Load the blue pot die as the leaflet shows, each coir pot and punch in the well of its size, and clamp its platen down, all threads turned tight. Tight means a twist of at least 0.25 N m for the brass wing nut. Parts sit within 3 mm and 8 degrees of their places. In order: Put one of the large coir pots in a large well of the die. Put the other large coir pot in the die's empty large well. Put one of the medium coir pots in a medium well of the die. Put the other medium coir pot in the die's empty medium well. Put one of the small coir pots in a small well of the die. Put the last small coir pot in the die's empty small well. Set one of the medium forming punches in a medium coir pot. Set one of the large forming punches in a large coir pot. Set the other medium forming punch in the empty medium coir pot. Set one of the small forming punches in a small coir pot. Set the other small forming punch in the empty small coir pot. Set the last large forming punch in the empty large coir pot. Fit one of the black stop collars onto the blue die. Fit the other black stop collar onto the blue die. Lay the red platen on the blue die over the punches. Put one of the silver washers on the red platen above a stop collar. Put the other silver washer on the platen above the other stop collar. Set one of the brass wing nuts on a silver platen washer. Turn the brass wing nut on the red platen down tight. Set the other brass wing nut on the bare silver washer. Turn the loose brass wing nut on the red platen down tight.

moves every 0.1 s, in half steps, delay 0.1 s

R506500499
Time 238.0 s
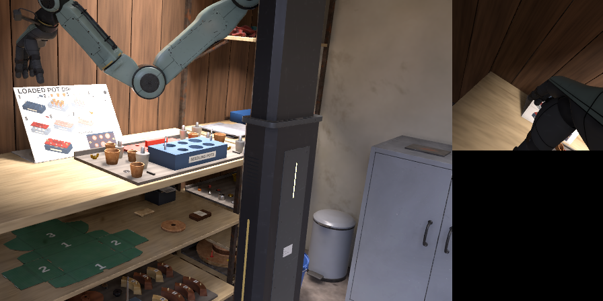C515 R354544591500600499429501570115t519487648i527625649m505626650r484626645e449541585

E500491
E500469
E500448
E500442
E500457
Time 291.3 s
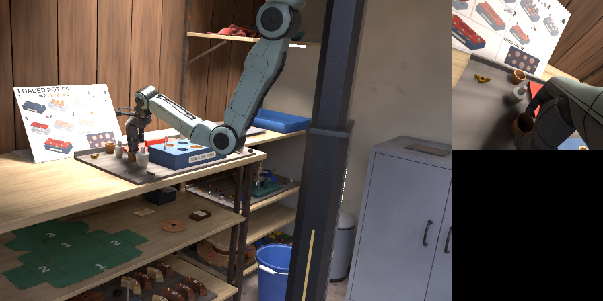C515 R418619672500600500462500593024t519526648i520585650m508552589r487548580e508585609

Rt500498500i500497499m500500499r500500499
R500492500m500500498r500500498
R500476500t500503500i500496500m500500497r500500497
R502456499m500500497
R504440498r500500498
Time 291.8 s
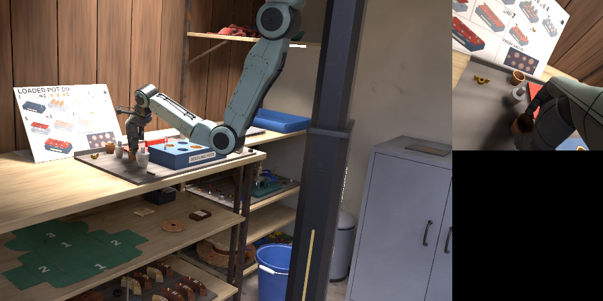C515 R418616672500600500462500593023t519525649i520582650m508552587r487549578e508585610

R511426499
R523414502m500500499
R539414502
R559422501
R579440500
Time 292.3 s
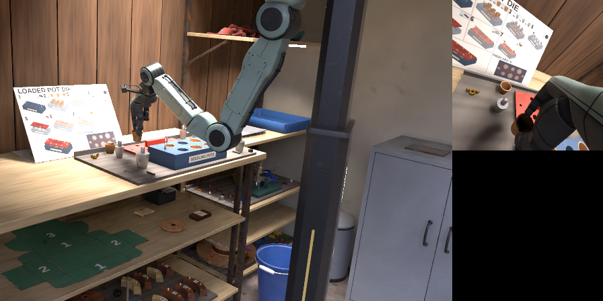C515 R422598672499600501462499593022t519526649i520582651m508552585r487549576e505584612

R593462502
R600484503
R603500503
R600514503
R592526500
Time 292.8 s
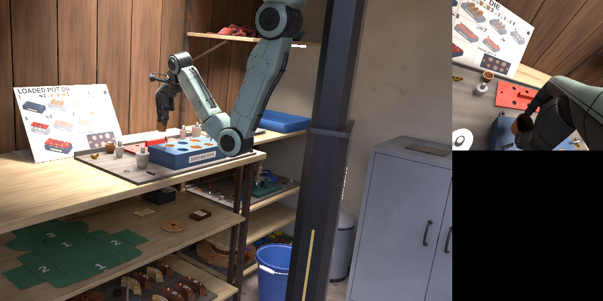C515 R449586673499600501462499593022t519527649i520582651m508552585r487549576e517587610

R574538500
R552548500499500498500
R530548501
R512544501
R503530501
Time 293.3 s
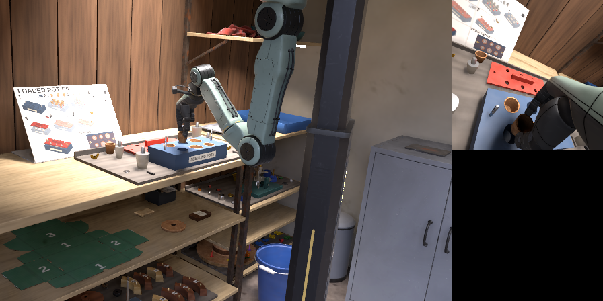C515 R466596673500600500462500592021t519527649i520582651m508552585r487549576e533590600

R502514499
hold
Rt501505499i501496499
hold
R498504501
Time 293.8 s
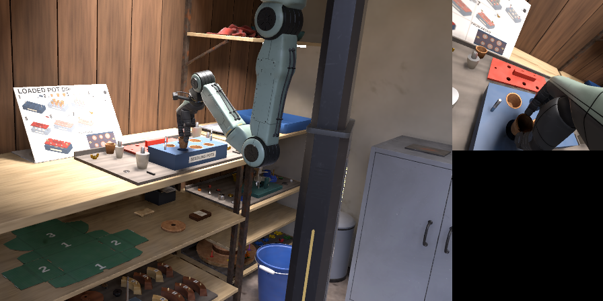C515 R467601673500600500462500592021t519527649i520582651m508552585r487549576e535591597

R499516503
R499526503
R500530500
R500528500
R500524500
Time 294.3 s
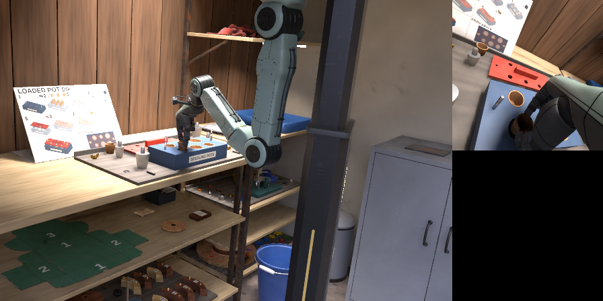C515 R467605673500600500462500592020t520528648i521581650m508552585r487549576e537591596

R500516500
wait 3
Rt500501500i500498500
Rt500499500i500501500
hold
Rt500499500i500501500
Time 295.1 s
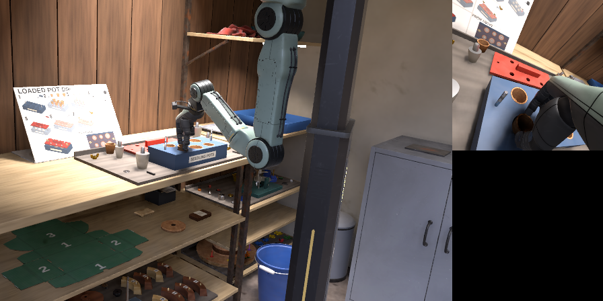C515 R467609673500600500462500593020t520528649i520582650m508552585r487549576e539591594

Rt500499500i500501500
Rt500499500
Rt500495500i499505500
Rt500492500i499509500m500500502r500500502
Rt500490500i499511499m500500503r500500503
Rt500494500r500500503
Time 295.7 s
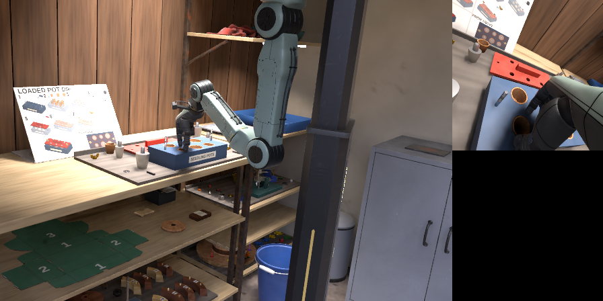C515 R467609673500600500462500593032t519520649i520590650m508552586r487548577e539591594

Rt500498500i500503500m500500503
Rr500500501
R499490498
R497472499
R486454503500498500500
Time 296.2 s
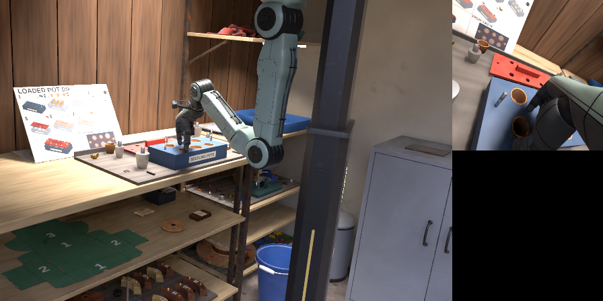C515 R467609673500600500462500593038t519517649i520595650m508552589r487548579e538591595

R466444508500496500500
R443446516
R421456522499496498500
R407470525499494498500
R401480526500494500500
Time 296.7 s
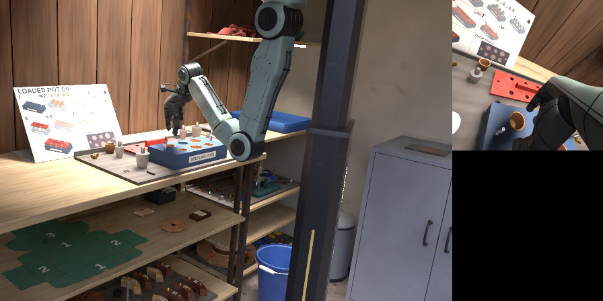C515 R455595676500600500459500591038t519517649i520595650m508552589r487548579e524589607

R400486524501494502500
R398492525501494502500
R399498527501494502500
R399502527501494502500
R399506527501494502500
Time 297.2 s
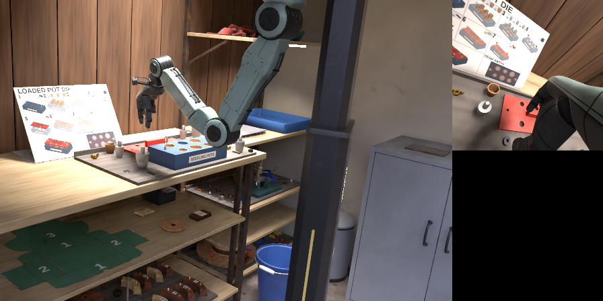C515 R427592684501600500454501589038t519517649i520595650m508552589r487548579e503582619

R399512527501494502500
R403518525502494504500
R409526524502496504500
R427536519502496504500
R446546514
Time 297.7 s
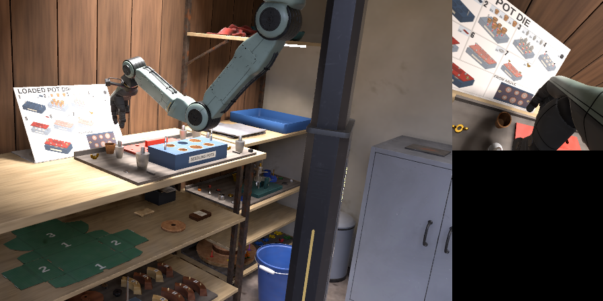C515 R399596691501600499450501586038t519517649i520595650m508552589r487548579e486571626

R466548508501498502500
R487544505
R498532501
R502518499
hold
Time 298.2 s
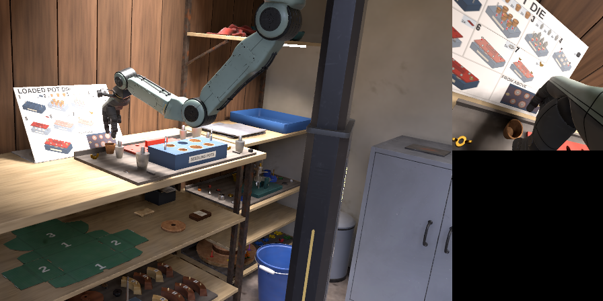C515 R391607693501600500448501585038t519517649i520595650m508552589r487548579e483568627

hold
hold
R501514502t500503500i500497500
R499530503m500500499r500500499
R499540503t500501500i500499500m500500501r500500501
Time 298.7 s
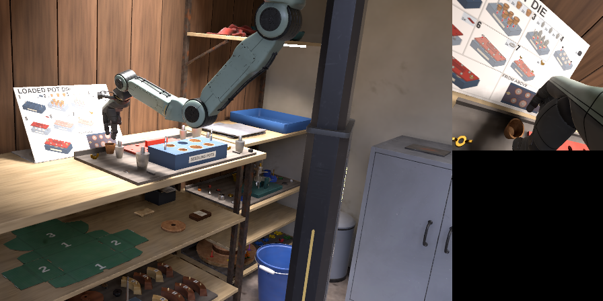C515 R391610693501600500448500585036t519518649i520593650m508552589r487548579e483568627

R500540500501500502500t500501500i500498500m500500501r500500501
R502534499t500501500i500499500
R501526497
R499514498
R500504500
